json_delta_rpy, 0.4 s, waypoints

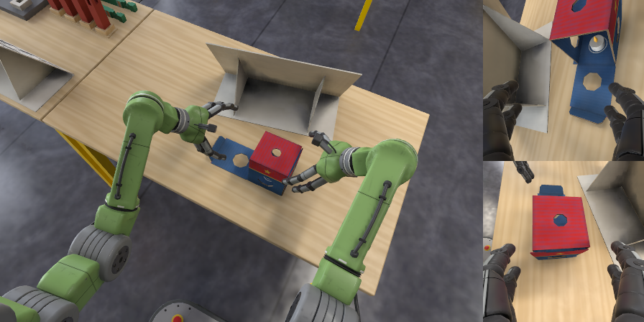R 652 -80 160, 17 58 -80, 98 -7 16, 126, tips 18 -73 146, 18 73 147, -18 73 147, -18 -73 147. L 650 156 138, 54 -43 -72, -83 -16 -53, 122, tips 18 69 146, 18 -69 146, -18 -69 147, -18 69 146. Base. Camera 254 -95 851, 42 21 -89, 45 -89 1

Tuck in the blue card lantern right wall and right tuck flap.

{"right": {"position": {"x": 2.9, "y": 19.0, "z": -2.8}, "rotation": {"roll": 1.8, "pitch": 8.8, "yaw": 4.2}, "thumb": {"thumb_x": 0.0, "thumb_y": -0.6, "thumb_z": -0.1}, "index": {"index_x": 0.0, "index_y": -0.1, "index_z": 0.2}, "middle": {"middle_x": 0.0, "middle_y": -0.1, "middle_z": 0.1}}, "left": {"position": {"x": -4.8, "y": 91.3, "z": -45.1}, "rotation": {"roll": 8.9, "pitch": -20.5, "yaw": 6.2}, "index": {"index_x": 0.0, "index_y": 0.4, "index_z": 0.9}, "ring": {"ring_x": 0.0, "ring_y": -0.8, "ring_z": 0.0}}, "base": {"forward": 0.6, "left": -0.5, "turn_left": 0.0}}
